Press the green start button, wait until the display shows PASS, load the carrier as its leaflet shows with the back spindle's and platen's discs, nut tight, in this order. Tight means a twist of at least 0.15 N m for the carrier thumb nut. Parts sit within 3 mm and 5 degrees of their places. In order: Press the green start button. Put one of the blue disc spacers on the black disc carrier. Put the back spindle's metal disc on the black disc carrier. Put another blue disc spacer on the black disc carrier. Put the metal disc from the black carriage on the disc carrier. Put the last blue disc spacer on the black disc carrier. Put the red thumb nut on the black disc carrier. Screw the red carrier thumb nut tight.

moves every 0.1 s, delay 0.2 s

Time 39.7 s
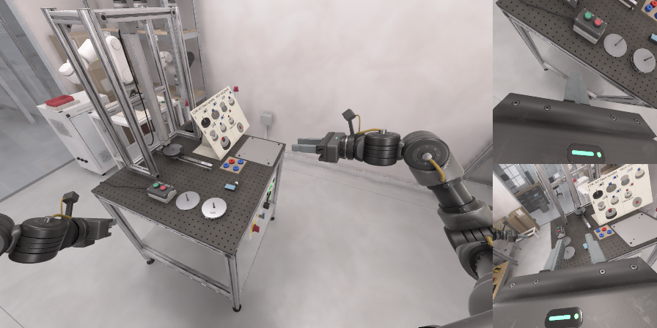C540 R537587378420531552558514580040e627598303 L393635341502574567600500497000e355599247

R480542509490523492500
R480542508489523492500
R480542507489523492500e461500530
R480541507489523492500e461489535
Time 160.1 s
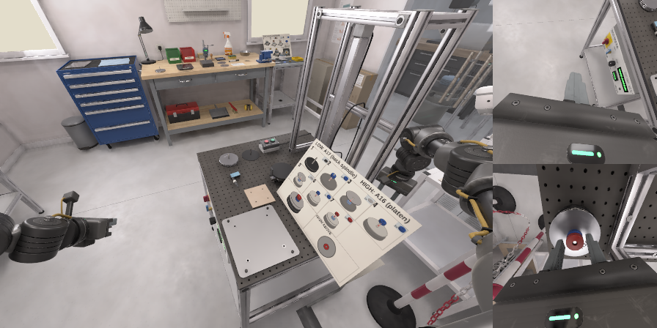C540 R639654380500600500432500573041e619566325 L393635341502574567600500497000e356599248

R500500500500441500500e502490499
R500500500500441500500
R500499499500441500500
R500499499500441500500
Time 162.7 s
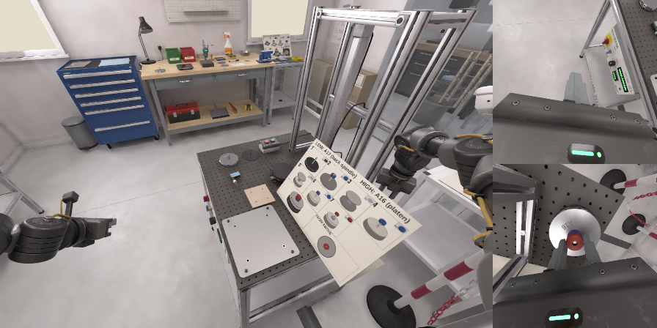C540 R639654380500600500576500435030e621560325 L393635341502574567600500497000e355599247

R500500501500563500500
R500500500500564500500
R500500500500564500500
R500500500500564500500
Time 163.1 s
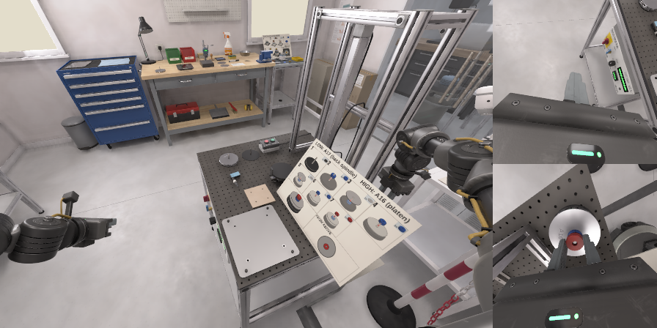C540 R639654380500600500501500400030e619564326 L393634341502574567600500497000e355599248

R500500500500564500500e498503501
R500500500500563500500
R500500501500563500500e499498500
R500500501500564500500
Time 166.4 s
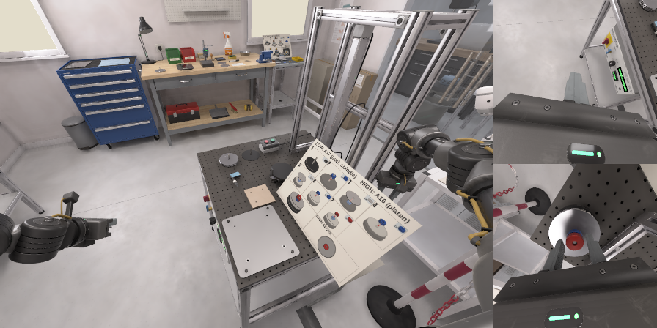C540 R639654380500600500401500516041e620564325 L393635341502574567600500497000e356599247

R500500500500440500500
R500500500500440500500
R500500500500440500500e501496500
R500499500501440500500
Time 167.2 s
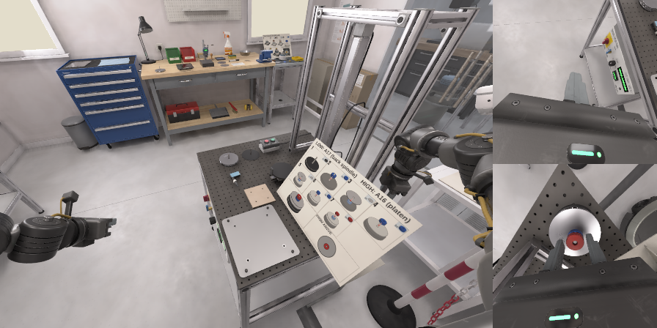C540 R639654380500600500489500401041e621559325 L393634341502574567600500497000e355599247

R501500500500442500500e500502500
R500500500500451500500
R500500500500464500460
R500500500500479500500
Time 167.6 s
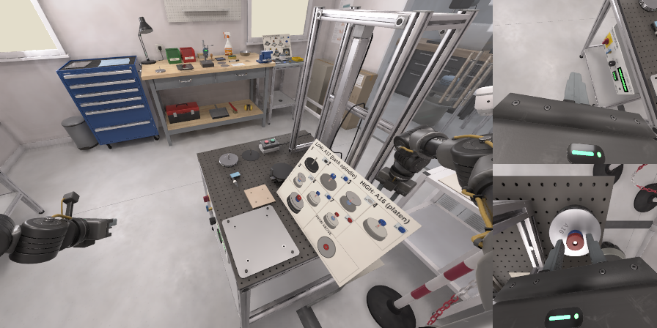C540 R639654380500600500564500423041e620560325 L393635341502574567600500497000e356599247

R500499500500491500500
hold
hold
R499500500501500500500
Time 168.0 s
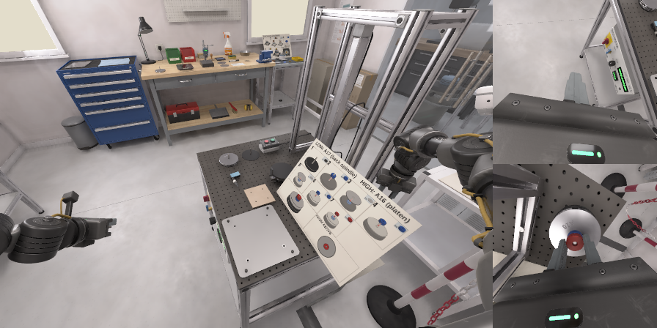C540 R639654380500600500587500450030e620559325 L393634341502574567600500497000e355599247

hold
hold
hold
R500500500500524500500
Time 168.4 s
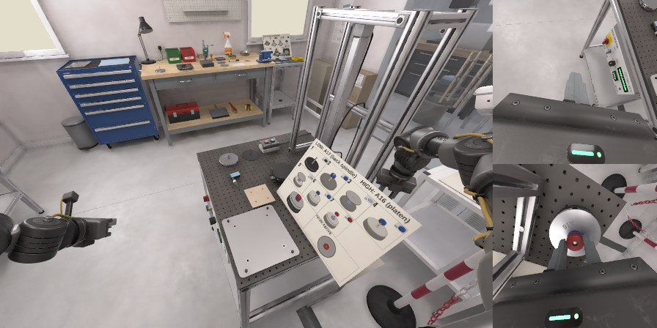C540 R639654380500600500587500450030e621559325 L393634341502574567600500497000e355599247

R500500500500548500500
R499500500500562500500
R499500500500564500500
R499500500500564500500
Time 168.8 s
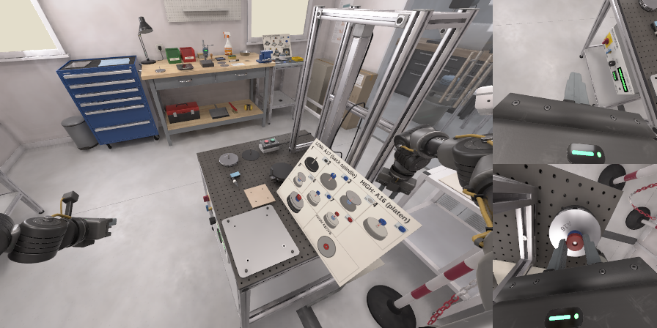C540 R639654380500600500569500427030e620560325 L393634341502574567600500497000e355599247

R499500500500564500500
R499500501500564500500
R499500501500564500500
R499500501501564500500
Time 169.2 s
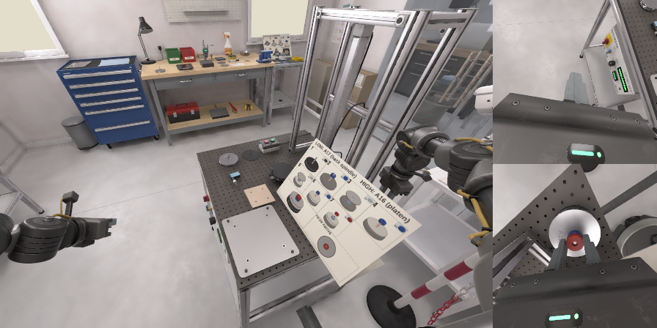C540 R639654380500600500490500400030e619564325 L393634341502574567600500497000e355599247

R499500501501564500500e501502500
R499500501500564500500e499497500
R500500501500563500500
R500500501500564500500e499499500
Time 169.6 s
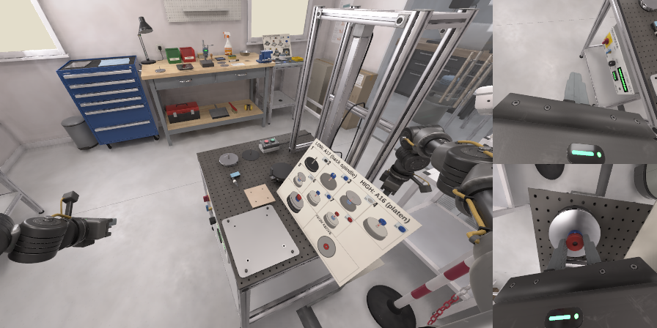C540 R639654379500600499418500443030e618567326 L393635341502574567600500497000e355599247

R500500501500564500500
R500500501500564500500e501498499
R500500501500564500500
R500500501500563499500
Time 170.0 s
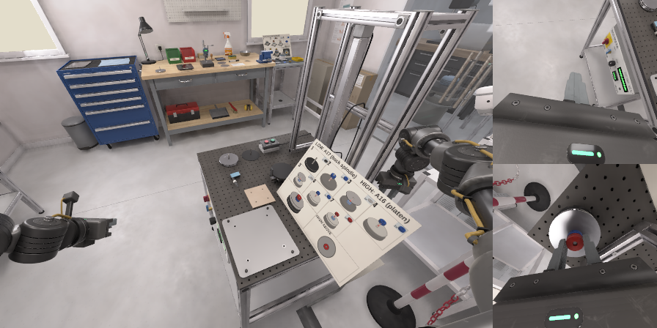C540 R639655380500600499403500525030e618567326 L393635341502574567600500497000e356599247

R500500501500559499515
R500500501500540500511
R501500500500519500500
hold
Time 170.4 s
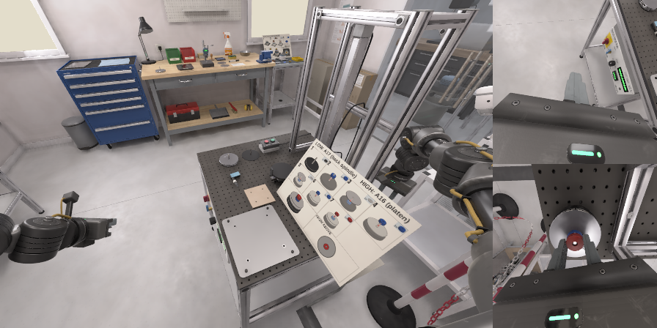C540 R639655380500600500454500589030e617568327 L393635341502574567600500497000e355599247

L500500500
hold
hold
hold
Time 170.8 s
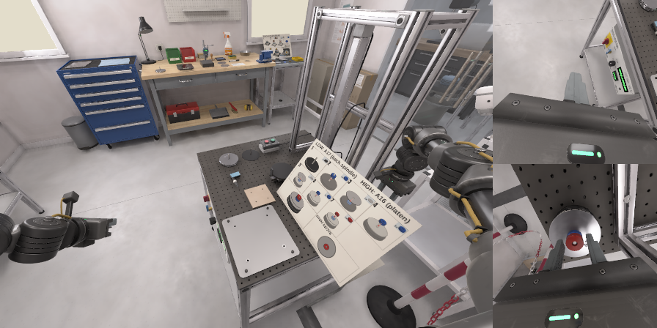C540 R639655380500600500469500595041e616569327 L393635341502574567600500497000e355599247

hold
R500499500
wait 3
R499500501500477500500
R499500501501455500500e507494497
R499500500501441500500
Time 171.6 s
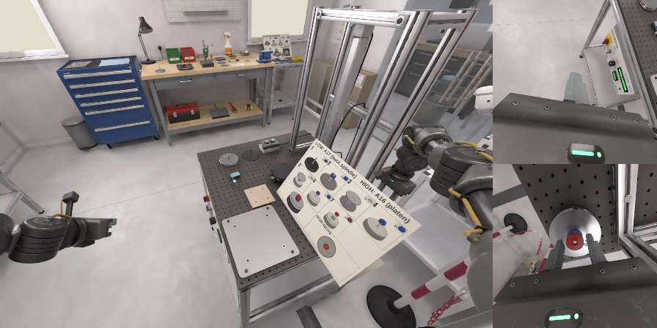C540 R639654380500600500469500595041e616569327 L393635341502574567600500497000e356599247

R501500498500440500500
R500500500500440500500
R500500501500439500500
R499500500500440500500e504489499
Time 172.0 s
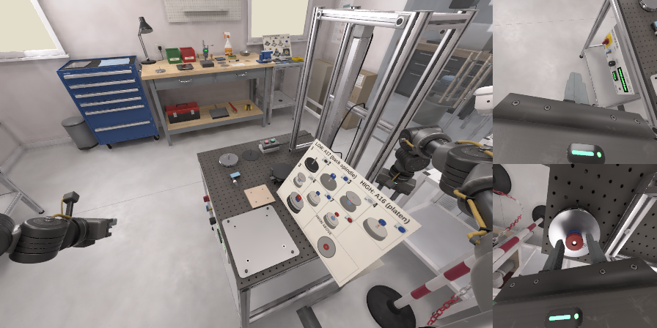C540 R639655380500600500416500555041e619567326 L393635341502574567600500497000e356599247

R500500499500439500500
R500499499500440500500
R501499500500440500500
R500500500500440500500
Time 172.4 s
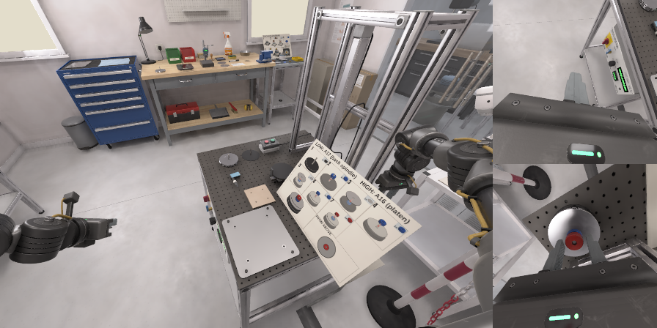C540 R639655380500600500403500476041e620563325 L393635341502574567600500497000e356599247

R500500500500440500500e501496500
R500500500501440500500
R501499500501440500500e503500499
R500500500500439500500
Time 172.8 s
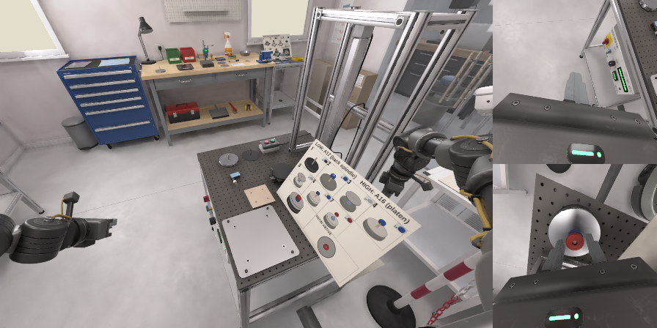C540 R639655380500600499451499413041e620561325 L393635341502574567600500497000e356599247

R500500500500440500500e499502500
R499500501500439500500
R500500500500441500500e501501499
R500500500500451500500
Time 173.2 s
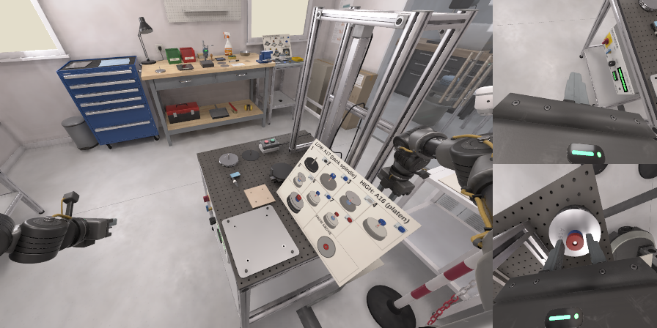C540 R639655380500600500529500404041e620560326 L393635341502574567600500497000e355599247

R501500499501465500460e503502497
R500499500501480500500
R500500499500491500500
L500501499
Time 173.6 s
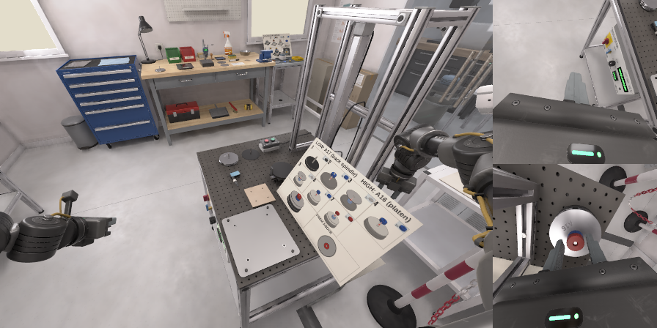C540 R639654380500600500582500443041e621559325 L393634341502574567600500497000e355599248

hold
hold
hold
hold
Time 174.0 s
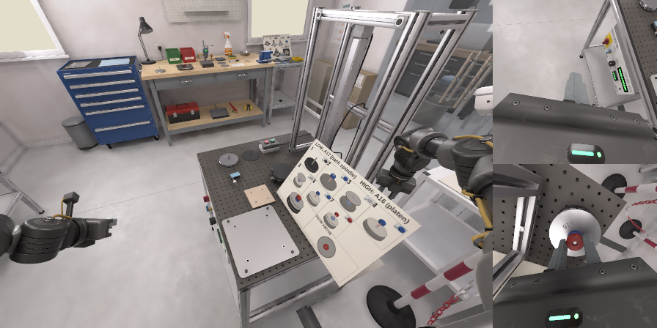C540 R639655380500600500587500450030e621560325 L393635341502574567600500497000e356600247

hold
R500500500500524500500
R500500500500548500500
R500500500500562500500
R500500500500564500500
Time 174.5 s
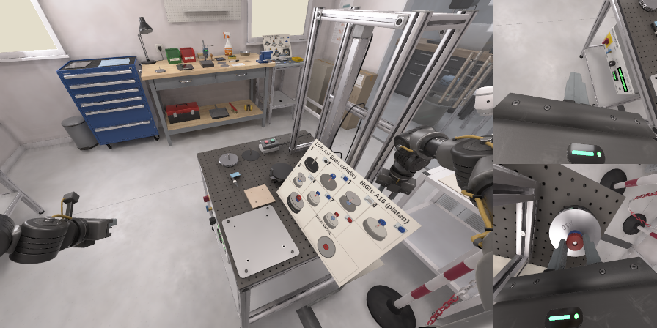C540 R639655380500600500576500435030e620561325 L393635341502574567600500497000e356599247

R499500500500564500500
R499500500500564500500
R499500500500564500500
R499500500500564500500
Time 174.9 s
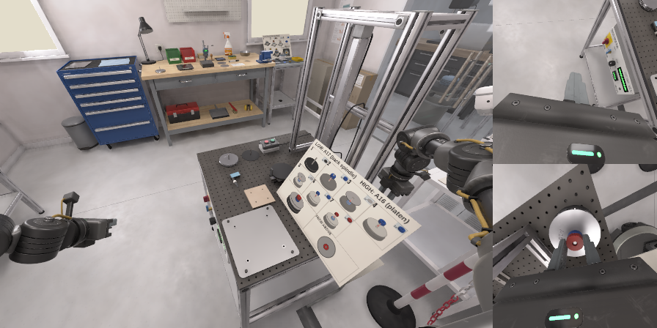C540 R639655380500600500501500400030e620565325 L393635341502574567600500497000e355599247

R499500501500564500500e496503502
R499500501500564500500
R499500501501564500500e501501500
R500500501501564500500e502500499
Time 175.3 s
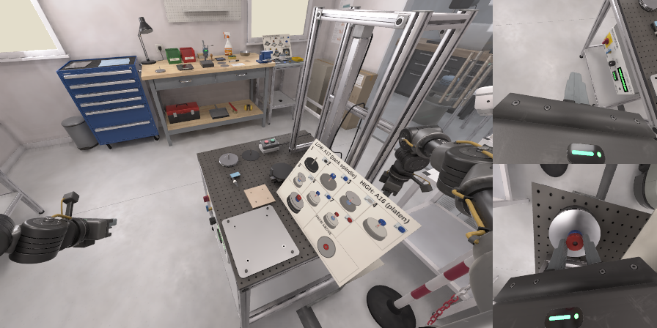C540 R639655380501600499425500434030e618567326 L393635341502574567600500497000e356599247

R500500501501564500500e503498499
R500500501500564500500e499498500
R500500501500563500500
R500500501500564500500e499500500
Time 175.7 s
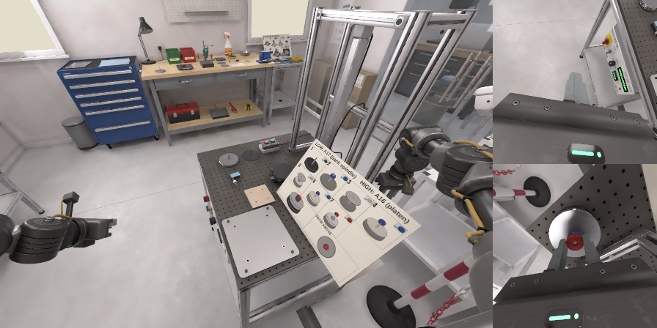C540 R639655380500600500401500515030e618567326 L393635341502574567600500497000e356599247

R500500501501563500500
R500500501500559500515
R500500501500540500511
R500500501500519500500
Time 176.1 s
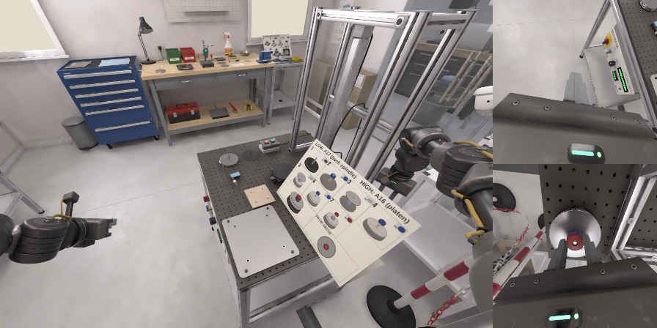C540 R639655380500600500445500584030e618567326 L393635341502574567600500497000e356599247

R501500500
hold
hold
hold
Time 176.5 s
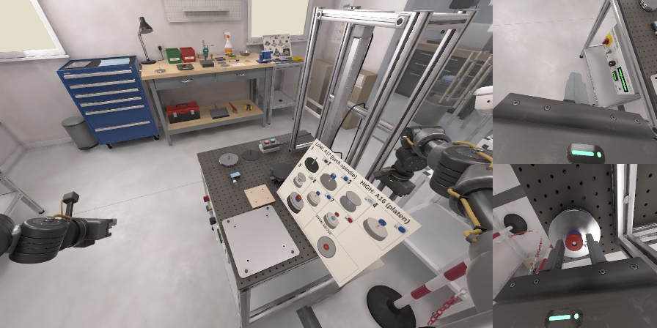C540 R639655380499600500469500595041e616569327 L393635341502574567600500497000e356599247

hold
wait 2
R500500500500478500500
R500500500500455500500
R500500500500441500500
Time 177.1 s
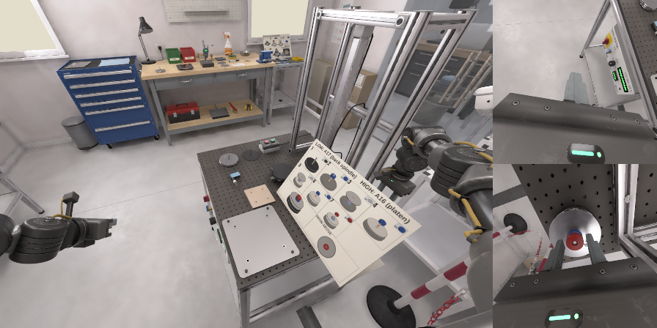C540 R639655380499600500469500595041e617569327 L393635341502574567600500497000e356599247

R500500500500439500500
R499500501501439500500
R500500500501439500500e508490496
R500500500500440500500
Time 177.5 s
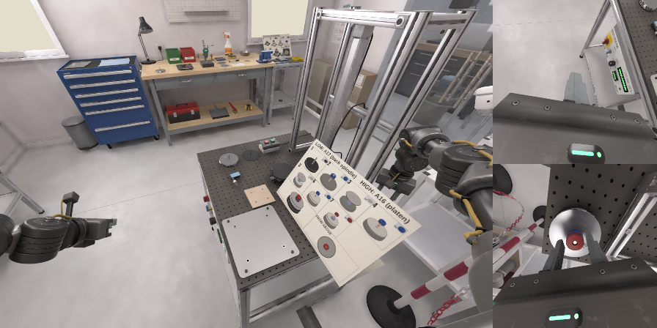C540 R639655380500600499416500555041e617567326 L393635341502574567600500497000e356599247

R500499500500440500500
R499499500500440500500
R500500500500440500500
R500500500500439500500
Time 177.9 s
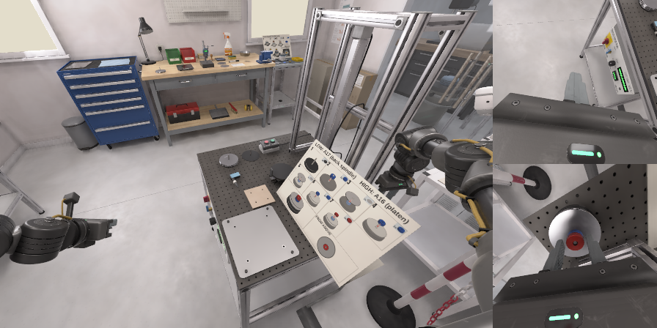C540 R639656380500600500403500476041e619564326 L393635341502574567600500497000e356600247

R500500500500439500500
R500499500500440500500e502497499
R500500500500440500500
R501500500501440500500e503500498
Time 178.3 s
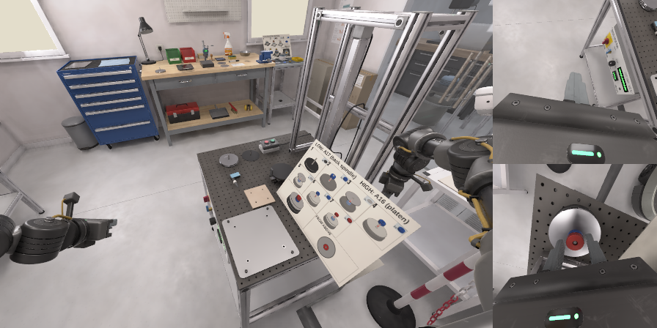C540 R639656380500600500451500413041e620561326 L393635341502574567600500497000e356600247

R500499500501440500500
R501500499500440500500e500502500
R500500499500442500500
R500500500500452500500e500503500
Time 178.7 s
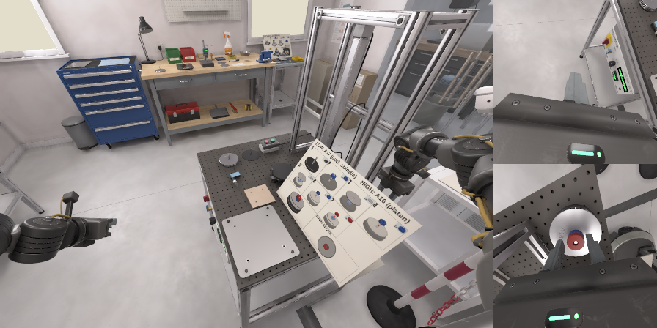C540 R639655380500600500530500405041e620560325 L393635341502574567600500497000e356599247

R500499501500465500460
R500500500500480500500
R500500500500490500500
hold
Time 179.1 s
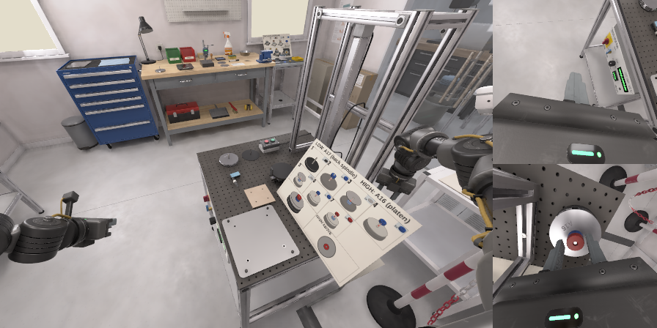C540 R639655380500600500582500443040e620560325 L393635341502574567600500497000e356599247

hold
hold
hold
hold
R500500500500524500500
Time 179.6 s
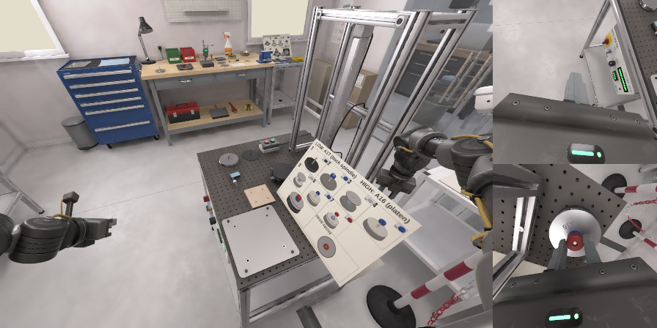C540 R639655380500600500587500450030e620560325 L393635341502574567600500497000e356599247

R500500500500548500500
R499500500500563500500
R499500500500564500500
R499500500500564500500
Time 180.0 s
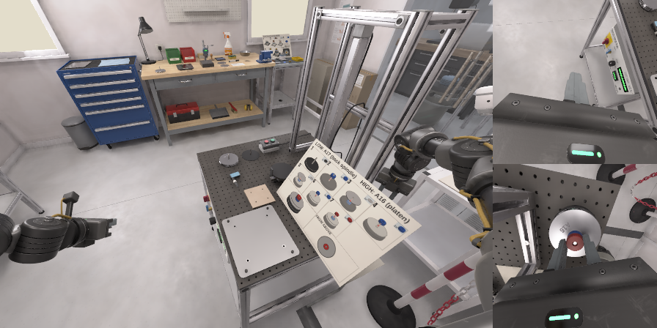C540 R639655380500600500561500420030e620562325 L393635341502574567600500497000e355599247

R499500500500564500500
R499500501500564500500
R499500501500563500500
R499500501500563500500e497502502
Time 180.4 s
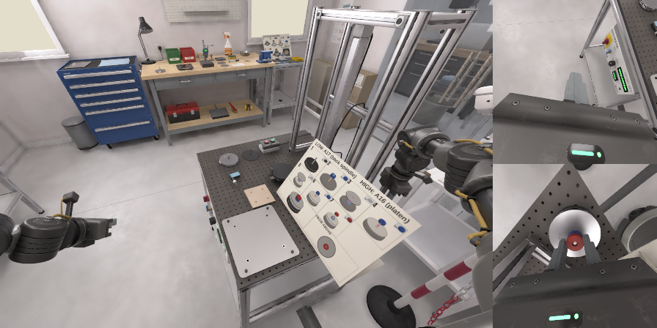C540 R639655380500600500479500402030e619565325 L393635341502574567600500497000e355599247

R499500501500564500500
R499500501500564500500e498500501
R499500501500564500500e498501501
R500500502500564500500e498498501
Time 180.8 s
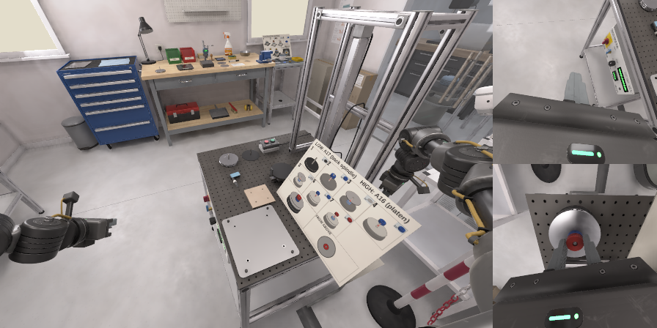C540 R639655380500600500412500452030e618567326 L393635341502574567600500497000e356599247

R500500502500563500500
R500500502500563500500e499499500
R500500502501564500500
R500500502501563499500
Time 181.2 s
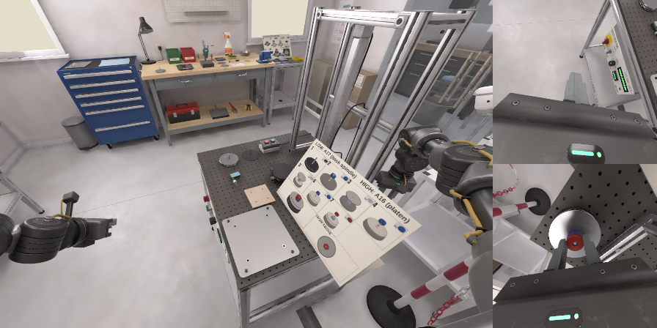C540 R639655380500600499406500535030e617567327 L393635341502574567600500497000e356599247

R501500502500558499514
R501500501500540500511
R501500501500519500500 L500500501
R501500500500505500500
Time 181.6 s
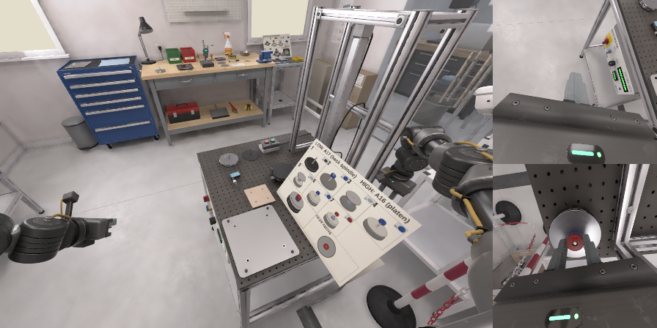C540 R639655380500600499460500592031e617568327 L393635341502574567600500497000e355599248

hold
hold
hold
hold
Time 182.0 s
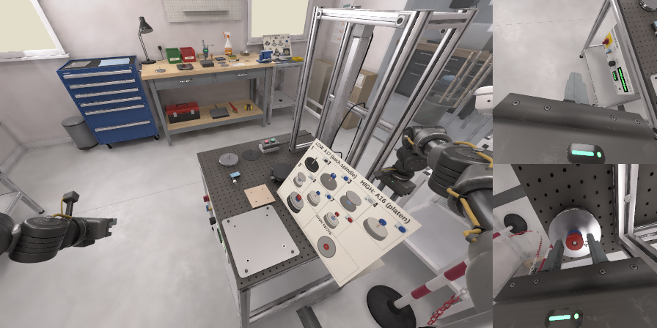C540 R639655380499600500469500595044e616569327 L393635341502574567600500497000e356599248

hold
hold
R500500500500477500500
R499500501501455500500e509491496 L499500499
R499500500501441500500
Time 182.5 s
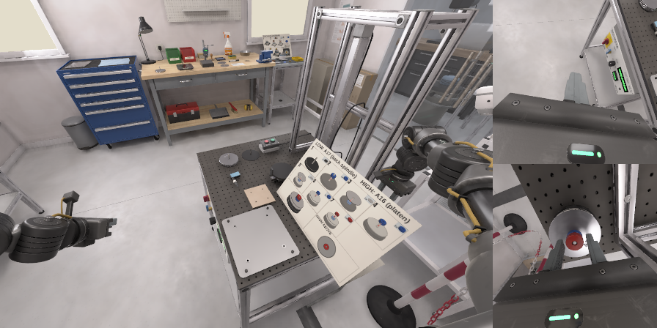C540 R639655380499600500467500595041e616569327 L393635341502574567600500497000e356599248

R500500498500440500500
R500500499500440500500
R500500501500440499500
R500500500500441499500 L500500500
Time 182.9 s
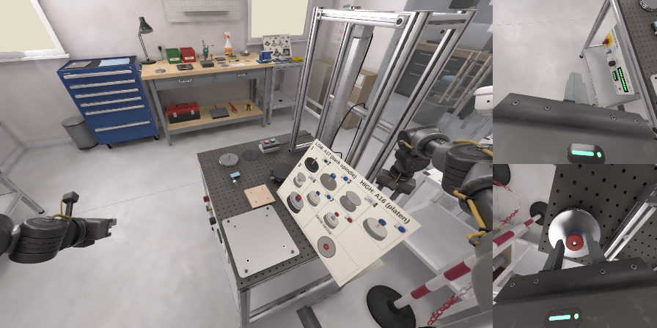C540 R639655380500600500411500545041e619566326 L393635341502574567600500497000e356599247

R500499500500440500500
R501499499500439500500
R501500500500439500500
R500500500500440500500
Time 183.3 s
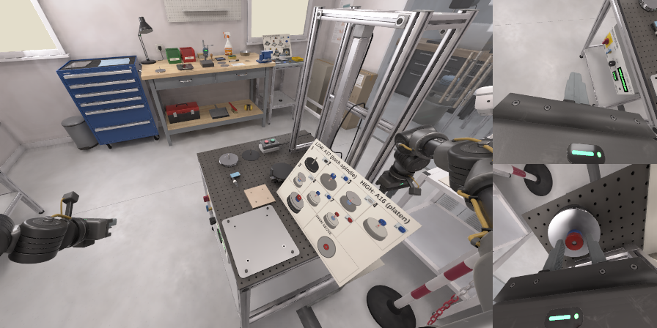C540 R639655380500600500406500466041e620563325 L393635341502574567600500497000e356599247

R499500500500440500500e501496500
R500500500500440500500
R501500500500440500500e500500500
R500500500500440500500
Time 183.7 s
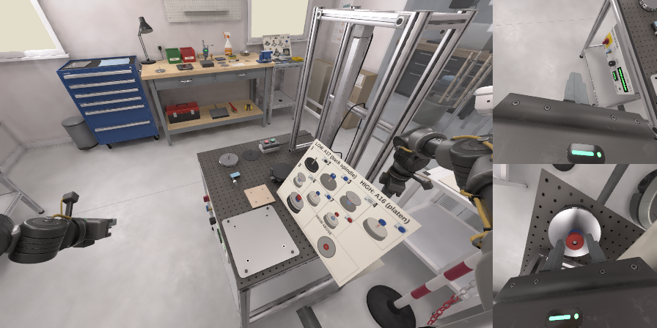C540 R639655380500600500460500408041e620561325 L393635341502574567600500497000e356599247

R500500500500440500500e501501500
R500499500500439500500e500502500
R500499500500442500500
R500500500500451500500e500500500
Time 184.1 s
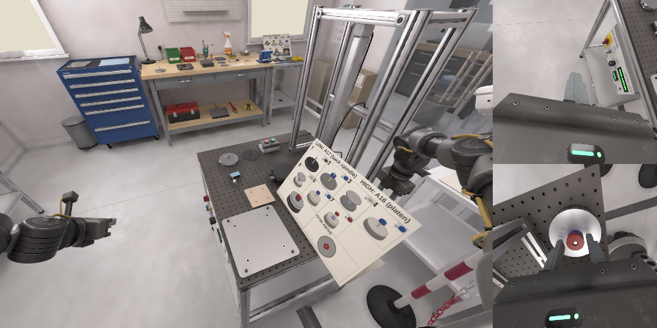C540 R639655380500600500539500408041e620560325 L393634341502574567600500497000e355599247

R500500500500464500460
R500500500500479500500
R500500500501491500500
hold
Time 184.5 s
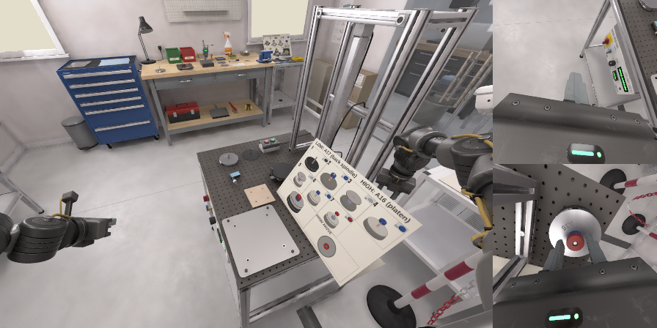C540 R639654380500600500584500446034e620560325 L393634341502574567600500497000e355599247

hold
R500500500500500501500
hold
hold
hold
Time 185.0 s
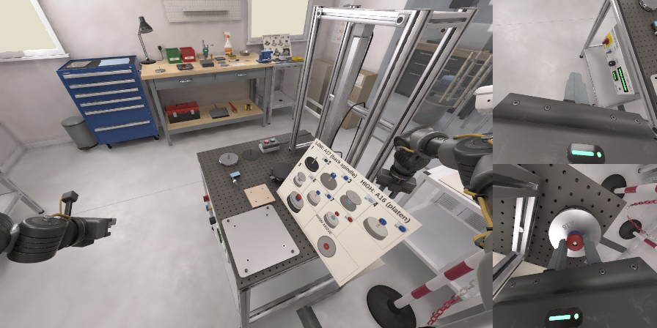C540 R639654380500600500587500450030e621559325 L393634341502574567600500497000e355599248

hold
R499500500500524500500
R499500500500548500500
R499500500500562500500
R499500500500563500500
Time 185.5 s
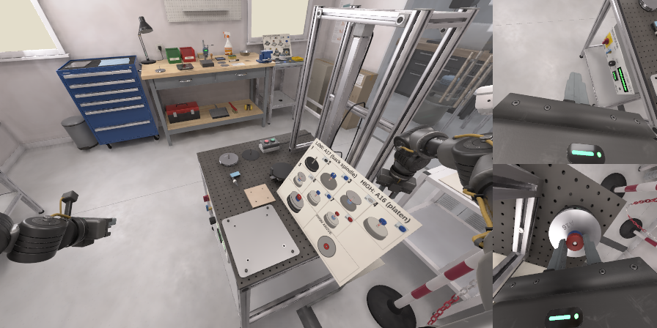C540 R639654380500600500582500443030e620560325 L393634341502574567600500497000e355599248

R499500500500564500500
R499500500500564500500
R499500501500565500500
R499500501500564500500
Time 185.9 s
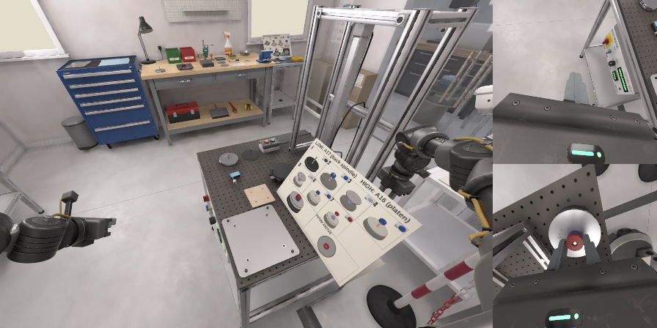C540 R639654380500600500512500401030e619564325 L393634341502574567600500497000e355599248

R499500501501564500500e498505501
R499500501501564500500e500501500
R499500501501564500500e501499500
R500500501500564500500e499499500
